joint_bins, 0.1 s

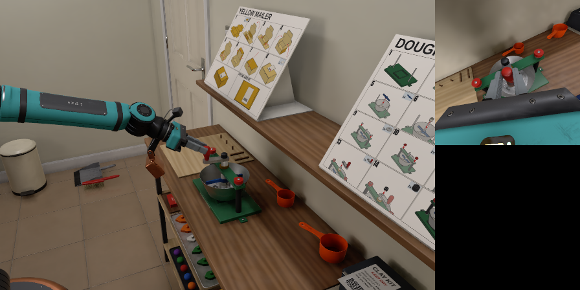R joints -14 -3 113 -58 24 -112, 778 94 200, 85 -15 -51, -18 -98 1, 23. Base. Camera 558 -899 722, 23 86 -45, 96 -27 -2

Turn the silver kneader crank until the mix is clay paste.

128 135 120 129 129 127 40 128 128 128
